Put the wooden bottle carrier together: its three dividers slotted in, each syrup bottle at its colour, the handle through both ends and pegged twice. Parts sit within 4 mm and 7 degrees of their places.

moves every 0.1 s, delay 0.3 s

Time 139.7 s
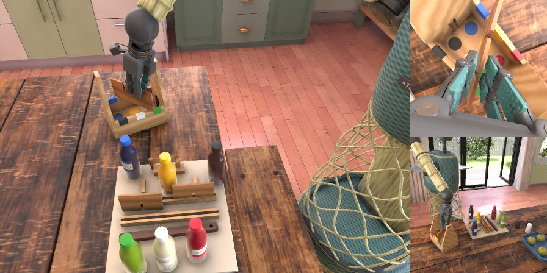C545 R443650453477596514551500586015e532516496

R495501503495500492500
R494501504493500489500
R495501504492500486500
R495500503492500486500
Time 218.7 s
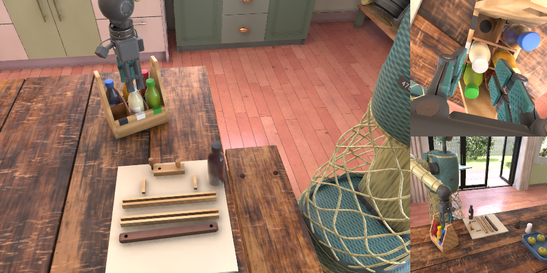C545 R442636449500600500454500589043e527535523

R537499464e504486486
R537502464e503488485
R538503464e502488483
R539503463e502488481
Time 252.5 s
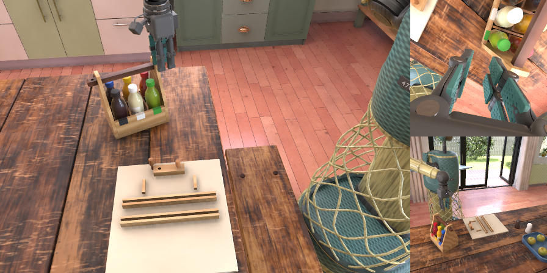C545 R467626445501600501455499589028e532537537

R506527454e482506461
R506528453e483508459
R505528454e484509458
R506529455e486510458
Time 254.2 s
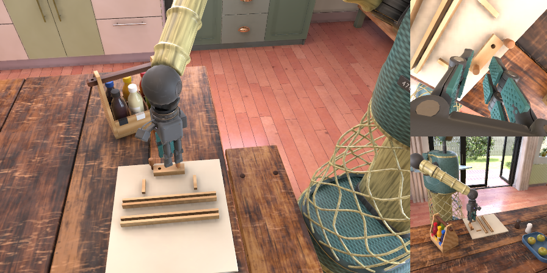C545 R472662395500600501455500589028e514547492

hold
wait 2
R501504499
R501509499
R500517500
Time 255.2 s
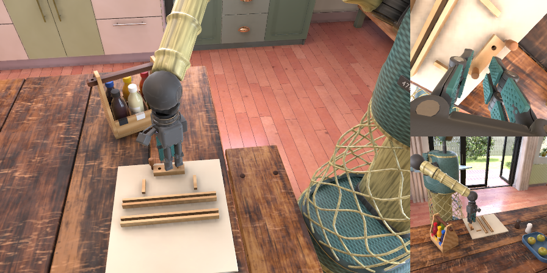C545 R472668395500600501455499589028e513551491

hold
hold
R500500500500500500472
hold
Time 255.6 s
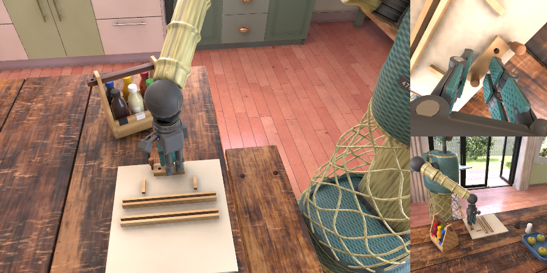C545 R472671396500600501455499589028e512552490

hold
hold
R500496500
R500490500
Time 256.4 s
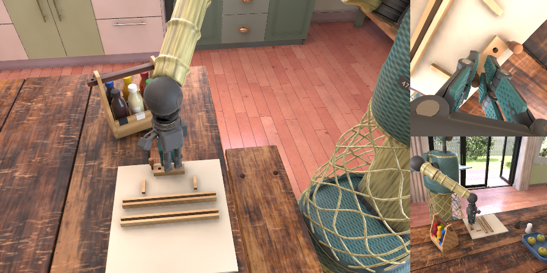C545 R472667396500600500455500589012e513550491

R474455519e508487519
R468460523e506492518
R464466525e504496516
R462470527e503498514
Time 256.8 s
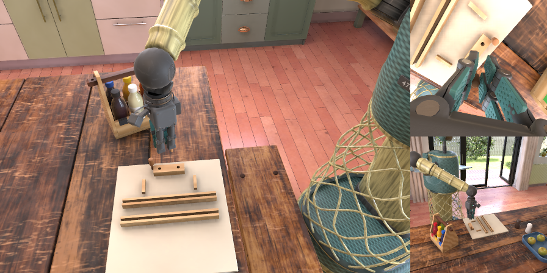C545 R466648401500600500455500589012e517543498

R461473529e502500512
R460473530e502500510
R460474529500500501500e501501507
R460474529e500502504
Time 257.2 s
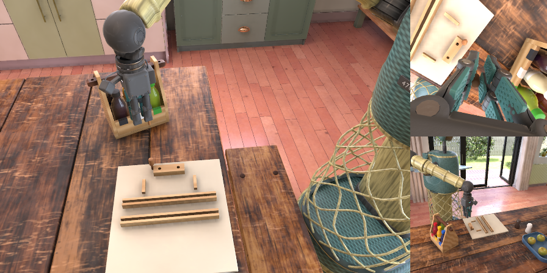C545 R449635412500600500455500589012e518543505

R460475529e499503501
R460474529e498503497
R459476529e497505494
R459480530e495508491
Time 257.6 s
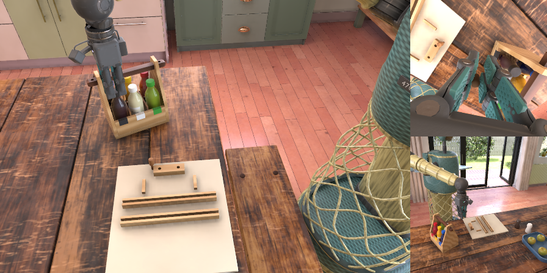C545 R432624425500600500455500589012e518544507

R462491527e494511489
R468504522e493515489
R479514514
R490516507
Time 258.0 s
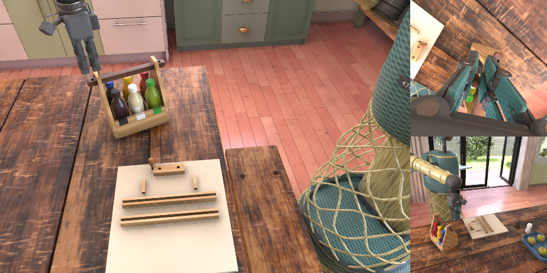C545 R415615438500600499455501589012e516547503

R498512502
hold
R501500499
hold
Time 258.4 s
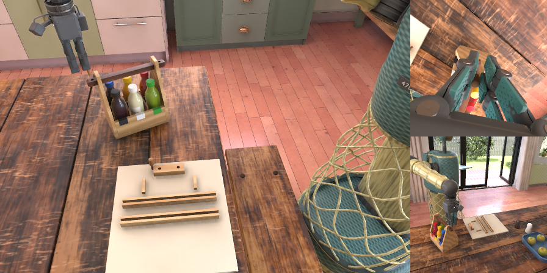C545 R409621443500600500455500589012e514552501

hold
hold
hold
R501499498
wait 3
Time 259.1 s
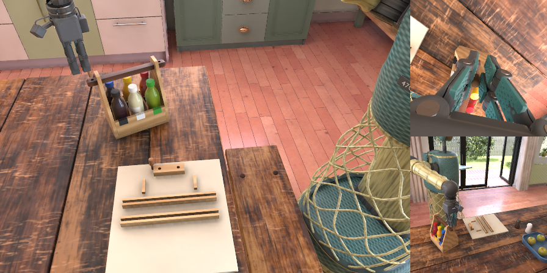C545 R409622443499600500455500589012e514552501

R502502500
R503505500
R503507500
R502508500
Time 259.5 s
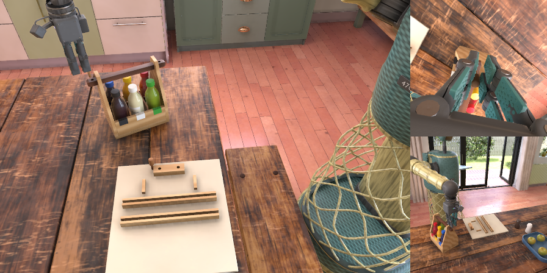C545 R409622442499600500455500589012e514552501

R501509500
R500510500
R500515500501500501500
R500520500
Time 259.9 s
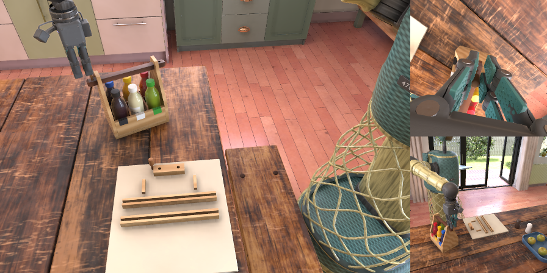C545 R410625442499600500455500589012e514553502

R500522500
R500524501
R499524501e498510506
R498521500e498510506
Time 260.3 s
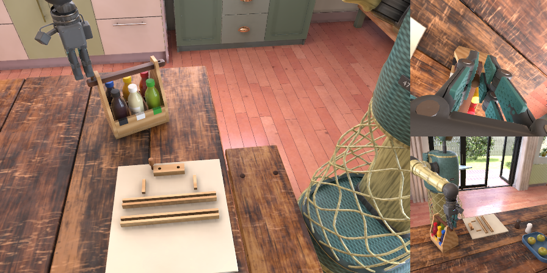C545 R411626442499600501455498589013e513553501

R498515500
R498509500
R498508500
hold
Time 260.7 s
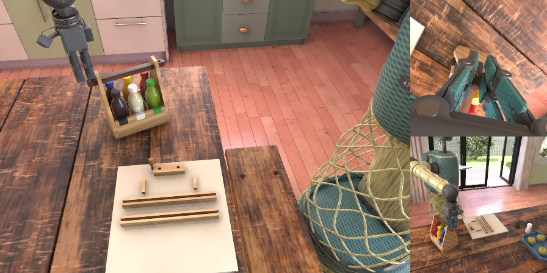C545 R411628443499600501455499589012e513554502

hold
R498512500
R498515500
R499520500
R498523500
R498524500
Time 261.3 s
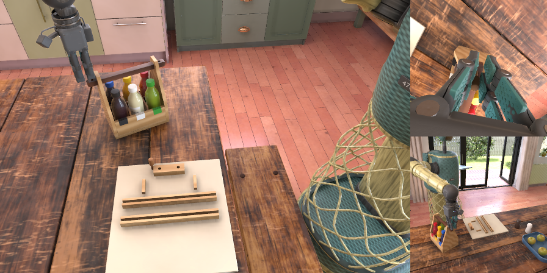C545 R411628442499600501455499589012e513554502

R498522500
R498516500
R498511500
R498506500
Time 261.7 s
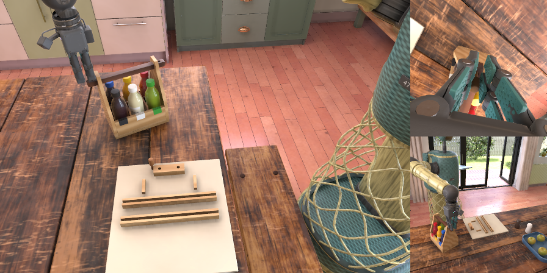C545 R411629443499600502455498589012e513555502

R498502500
hold
R500501500
hold
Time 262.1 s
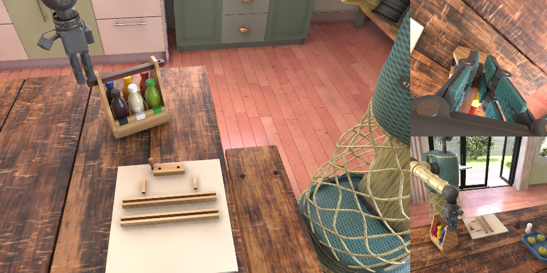C545 R410629442499600501455499589012e513554502

hold
hold
R502500500
R503499500500500500514
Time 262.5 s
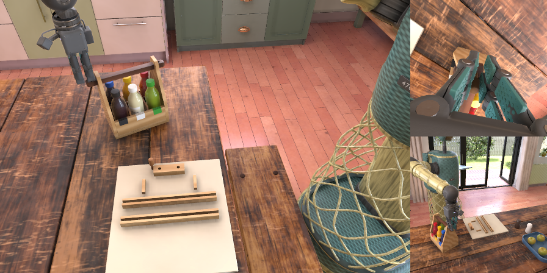C545 R410629442499600501455499589012e513554502

hold
hold
hold
R501499500
R501496500
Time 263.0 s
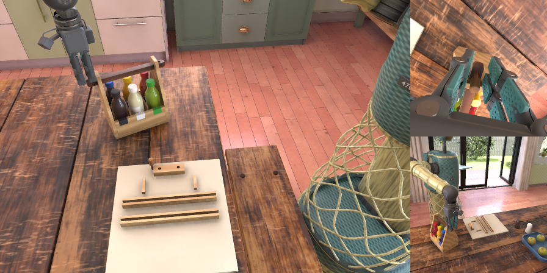C545 R411629443499600501455499589026e514553503

R501492500
R501486500e501498502
R501482500
R501484501
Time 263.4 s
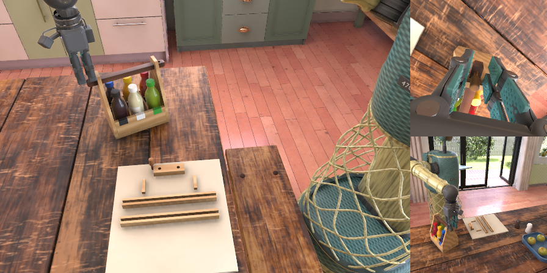C545 R411628443499600501455499589026e514553503

R502489500
R502495499
hold
R500500500
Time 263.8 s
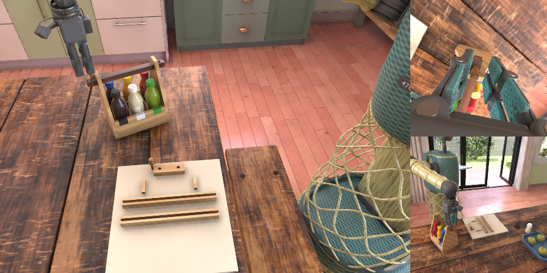C545 R411621443499600501455499589026e515551504

hold
hold
hold
R503499500
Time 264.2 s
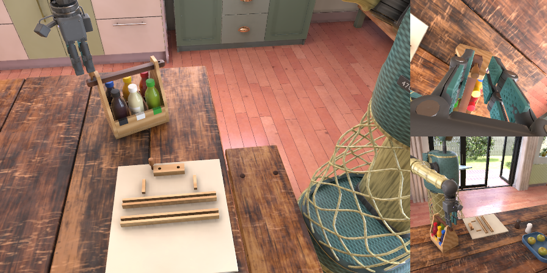C545 R411621443499600501455499589026e515551504

R505498500500500500474
R505498500
R502498500
hold
R500500500
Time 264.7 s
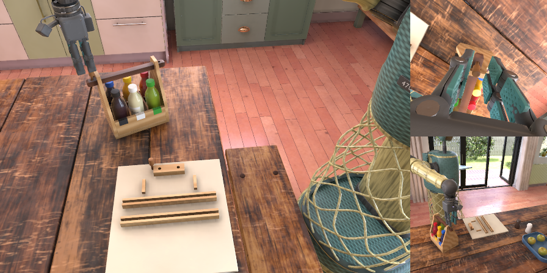C545 R413621443499600501455499589012e515550505

R501502500
R501503500
R501503499
R500503499
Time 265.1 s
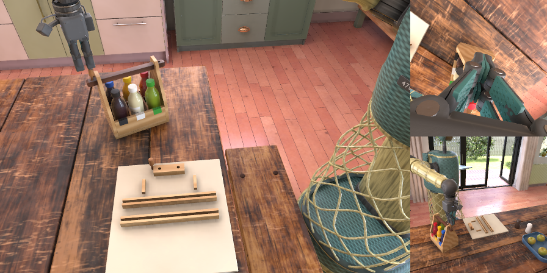C545 R413621444499600501455499589000e515550505

R499502499
R498502499
R497502498
R496503498
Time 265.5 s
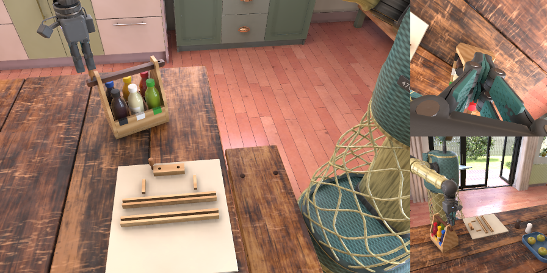C545 R413622443499600501455499589000e515550505

R497505499
R498507499
R498509500
R497511500
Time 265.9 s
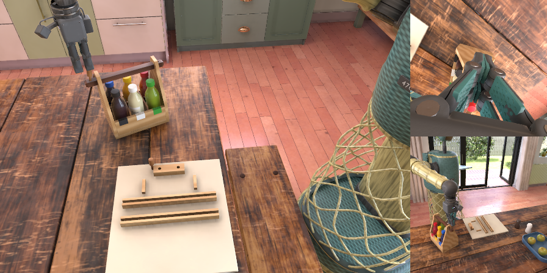C545 R411622443499600501455499589000e515551503

R498512500
hold
hold
R497512500
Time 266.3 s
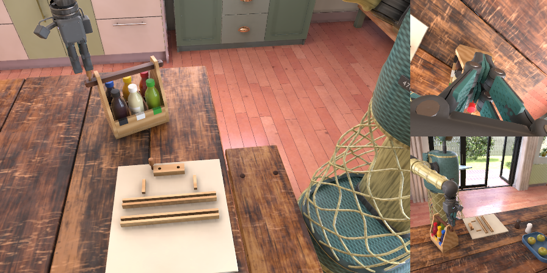C545 R411622443499600501455499589000e514551503

R496513500
R496515500
R497517501
R498518501
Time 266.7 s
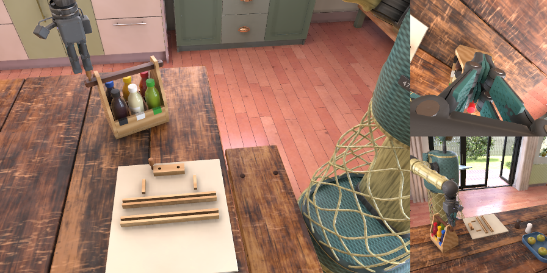C545 R410622443499600501455499589000e514552502

R498520501
hold
hold
hold
R498520501500496500500
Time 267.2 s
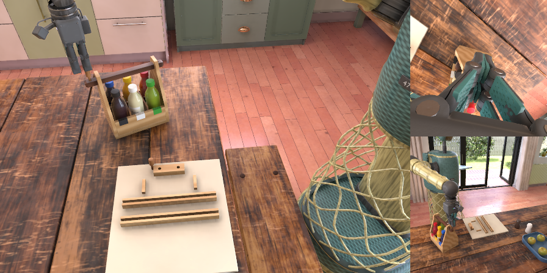C545 R410622442499600501455499589000e514552501

R498522501500490500500
R498522500500486500500e497511505
R499522500500485500500e497512507
R499523500500485500500
R499523501499486500500
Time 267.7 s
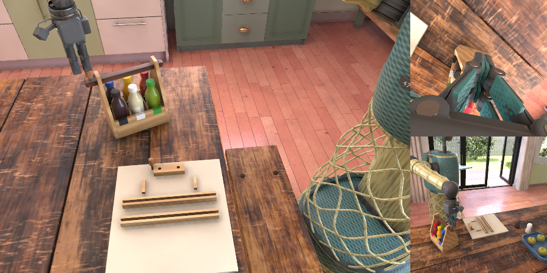C545 R410623442499600501447499585000e513553501

R498522501499491500500
hold
hold
R498519501
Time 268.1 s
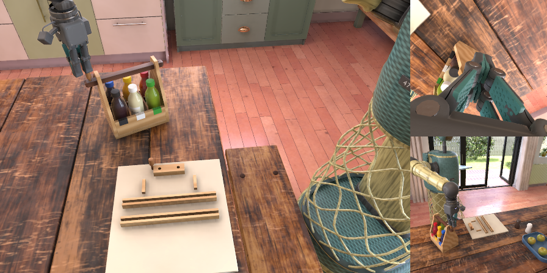C545 R410624442499600500431499572000e513555502

hold
R498522501
R498524501
R498526501
R498526501
